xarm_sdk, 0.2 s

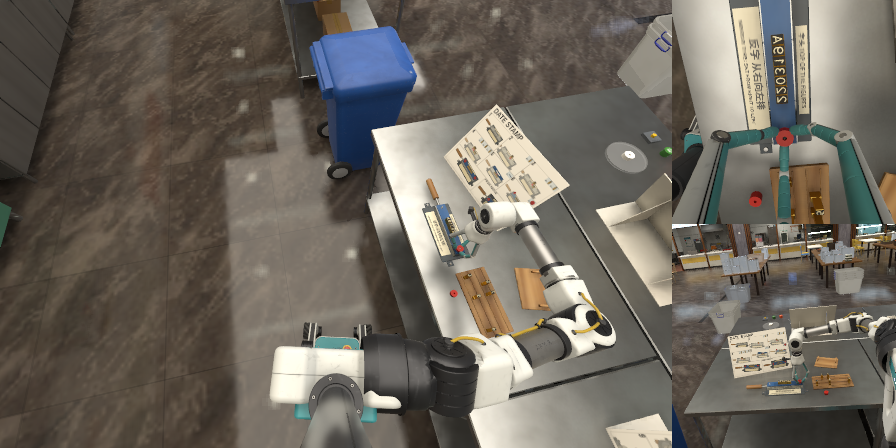R 462 -473 899, 0 1 -100, -33 -94 -1, 20, tips 0 -15 199, 15 7 199, -15 9 199. Base. Camera 37 -10 1997, 42 2 -91, 4 -100 -1
arm.set_servo_cartesian([461.8, -473.0, 899.2, -179.7, 0.1, -19.5])
arm.set_gripper_position(98)
arm.move_thumb(0.0, -15.1, 199.1)
arm.move_index(15.3, 7.5, 198.9)
arm.move_middle(-15.0, 9.1, 199.4)
base.move(0.0, 0.0, 0.0)

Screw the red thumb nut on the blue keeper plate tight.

arm.set_servo_cartesian([460.9, -473.2, 899.6, -179.7, 0.2, -60.5])
arm.set_gripper_position(27)
arm.move_thumb(0.0, 8.1, 190.4)
arm.move_index(-14.8, -4.5, 185.9)
arm.move_middle(14.9, -9.9, 185.5)
base.move(0.2, 0.0, 0.0)
